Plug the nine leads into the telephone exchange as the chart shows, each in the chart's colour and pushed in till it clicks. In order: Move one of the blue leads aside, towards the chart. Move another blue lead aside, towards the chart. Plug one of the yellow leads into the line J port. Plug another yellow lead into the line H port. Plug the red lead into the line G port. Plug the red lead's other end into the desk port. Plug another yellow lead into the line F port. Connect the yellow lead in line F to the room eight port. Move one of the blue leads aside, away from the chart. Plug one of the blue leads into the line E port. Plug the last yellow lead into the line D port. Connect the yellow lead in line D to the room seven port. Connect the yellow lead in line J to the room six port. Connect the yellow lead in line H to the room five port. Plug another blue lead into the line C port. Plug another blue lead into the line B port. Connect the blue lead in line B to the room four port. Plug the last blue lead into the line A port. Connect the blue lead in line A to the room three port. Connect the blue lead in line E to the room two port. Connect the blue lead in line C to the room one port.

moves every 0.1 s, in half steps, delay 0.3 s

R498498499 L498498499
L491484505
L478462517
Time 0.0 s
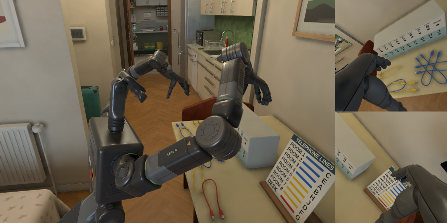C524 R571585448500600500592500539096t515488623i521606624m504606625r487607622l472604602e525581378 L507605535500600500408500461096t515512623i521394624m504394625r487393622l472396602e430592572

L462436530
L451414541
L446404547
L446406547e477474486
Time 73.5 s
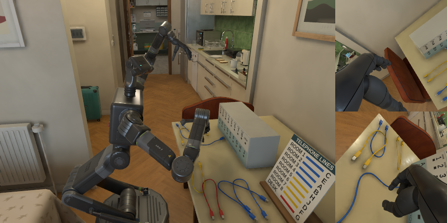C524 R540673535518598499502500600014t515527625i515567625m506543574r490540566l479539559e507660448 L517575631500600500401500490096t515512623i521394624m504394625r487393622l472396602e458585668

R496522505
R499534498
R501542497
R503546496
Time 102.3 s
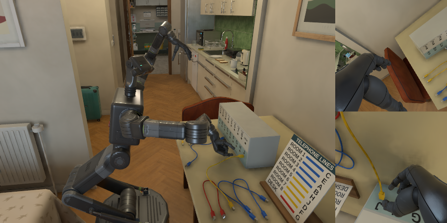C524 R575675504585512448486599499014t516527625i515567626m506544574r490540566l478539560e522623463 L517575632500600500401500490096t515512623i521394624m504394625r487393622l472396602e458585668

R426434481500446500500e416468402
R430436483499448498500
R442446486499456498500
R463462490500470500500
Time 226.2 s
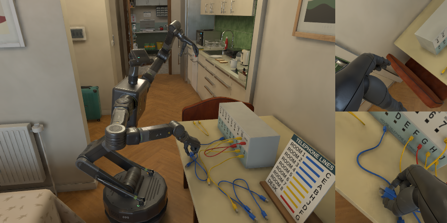C524 R524684515497600508595500531008t516532624i518564625m506545563r490543556l478542551e432630469 L533575666500600500401500516096t515512623i521394624m504394625r487393622l472396602e486584718

R504386516500510500500t513525490
R502392526500510500500t509527489i503477490
R502406548500508500500t502527489i504477491
R500422572500508500500t498526490
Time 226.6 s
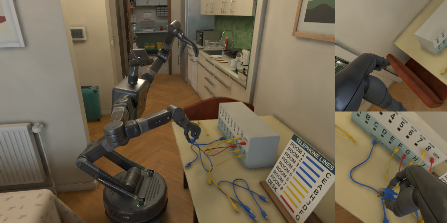C524 R525661516499600508597499524008t514531624i516563624m506545563r490543556l478542551e434626470 L533575666500600500401500516096t515512623i521394624m504394625r487393622l472396602e486584718

R495448593499506501500e563460517
R493470606500504500500t497525490i504476490e566460523 Le496496501
R491482613500504500500e571460529
R490492612e574462534
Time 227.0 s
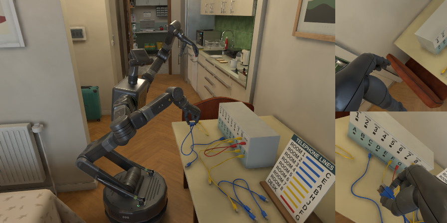C524 R525641525499600509599499517008t522531624i515563624m506545563r490543556l478542551e443620471 L533575666500600500401500516096t515512623i521394624m504394625r487393622l472396602e486584718

R490504611t498525490
R490520609501502501500
R489536604i505475489
R488550597
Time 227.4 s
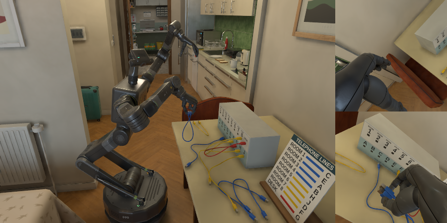C524 R524637549499600508599500514008t520532624i515564624m506545563r490543556l478542551e459611477 L533575666500600500401500516096t515512623i521394624m504394625r487393622l472396602e486584718

R488556594501500499500t499525490e573490560
R491558592i502474489
R491564589t502525491
R489570585t505524490
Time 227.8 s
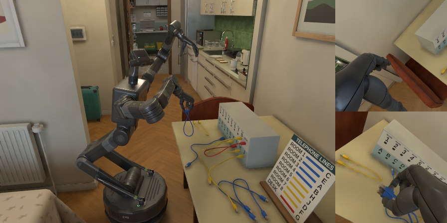C524 R522646574498600508599500513008t517532624i518564625m506545563r490543556l478542551e480606492 L533575666500600500401500516096t515512623i521394624m504394625r487393622l472396602e486584718

R489574579t509524491i497474488
R490580573t511524491e559532579
R490584570t512524490e553538579
R491584566t507527489i504477490e546548578
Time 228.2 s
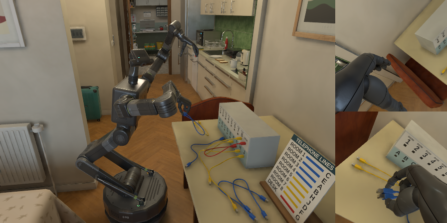C524 R520659591499600508599500513006t511533623i524563625m506545563r490543556l478542551e492608504 L534575667500600500401500516096t515512623i521394624m504394625r487393622l472396602e486584718

R493580554t501527489e535552566
R495570541t498526490e524548552
R495554527t497526490i504476490e515538536
R495534513
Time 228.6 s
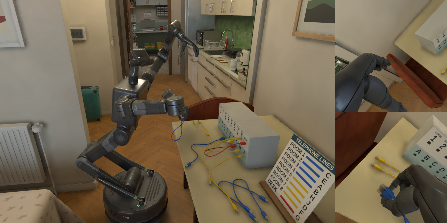C524 R519677607499600508599500513008t522531624i515563624m506545563r490543556l478542551e504617521 L533575667500600500401500516096t515512623i521394624m504394625r487393622l472396602e486584718

R496514504
hold
hold
hold
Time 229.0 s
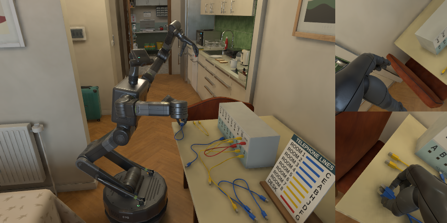C524 R518690613499600508599500513008t519531624i515563624m506545563r490543556l478542551e507625529 L533575667500600500401500516096t515512623i521394624m504394625r487393622l472396602e485584718

Rt499526490
hold
R499500496
Rt499526490
Ri505475490
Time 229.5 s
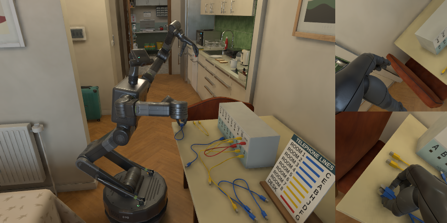C524 R518690614499600508599500513008t519531624i515563624m506545563r490543556l478542551e507625530 L533575667500600500401500516096t515512623i521394624m504394625r487393622l472396602e486584718

hold
hold
Rt506525490i494476489
Rt512523491i492477489
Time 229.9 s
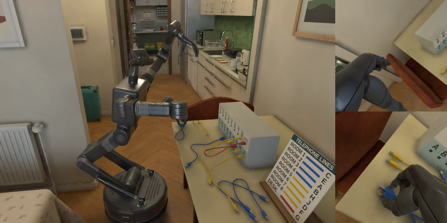C524 R518690613499600508599500513008t517531624i518563625m506545563r490543556l478542551e507625529 L533575667500600500401500516096t515512623i521394624m504394625r487393622l472396602e486584718

Rt515522492i494476488
Rt507512497i500487496
Rt495504498i511498500
Rt492503498i511499500
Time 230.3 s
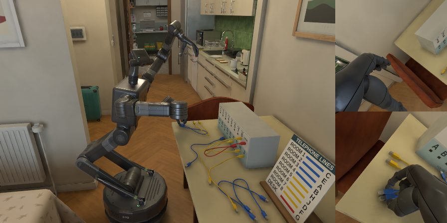C524 R518690613499600508599500513006t508533623i520563625m506545563r490543556l478542551e507625529 L534575667500600500401500516096t515512623i521394624m504394625r487393622l472396602e486584718

Rt494502499i507499500
Rt499500500i503501500
Rt501496500i501504500m500500501r500500501l500500501
Rt505488501i497511501m500499505r500498504l500499504
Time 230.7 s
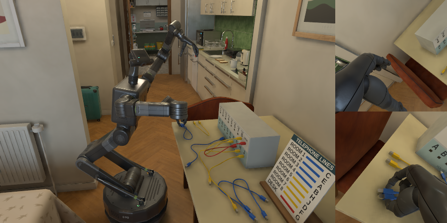C524 R518690613499600508599500513008t509531623i525564625m506545563r490543556l478542551e507625529 L533575667500600500401500516096t515512623i521394624m504394625r487393622l472396602e486584718

Rt506489501i493511501m500499506r500499503l500499503
Ri491507500m500500506r500498506l501498505
Rt503497501i494501500m500500506r500500504l500500503
R499486499i495499500m500500505r500500504l500501503
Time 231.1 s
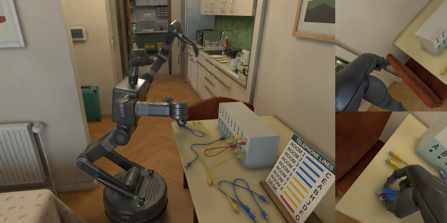C524 R518690613499600508599500513014t509527623i527568625m506545564r490542557l478541552e507625529 L533575667500600500401500516096t515512623i521394624m504394625r487393622l472396602e486584718

R499466499i497499500r500500502l501500502
R496444498t501500500m500500502r500500502l501500501
R496428498i499500500r500500502e493454496
R499432499r500500502l500499501e493454496
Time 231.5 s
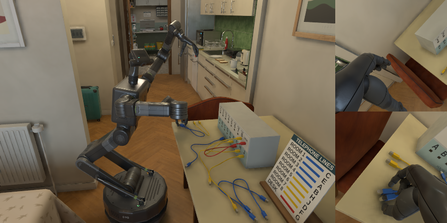C524 R518690613499600508599500513025t514519624i518574626m506544572r490541563l478541557e507625529 L533575667500600500401500516096t515512623i521394624m504394625r487393622l472396602e486584718

R499452499
R499474499r500499501
Rl501500501
Rl501500501
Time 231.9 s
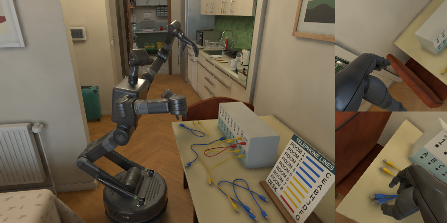C524 R518676613499600508599500513025t515519624i516574626m506544574r490541565l478540558e506616528 L533575667500600500401500516096t515512623i521394624m504394625r487393622l472396602e485584718

R497498500
hold
hold
B500499498
B502496488
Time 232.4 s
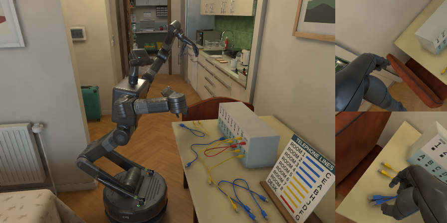C524 R518673613499600508599500513025t515519624i516574626m506544574r490540566l479539560e505615528 L533575667500600500401500516096t515512623i521394624m504394625r487393622l472396602e486584718

B504490472
B506483455
B507478443
B508477438
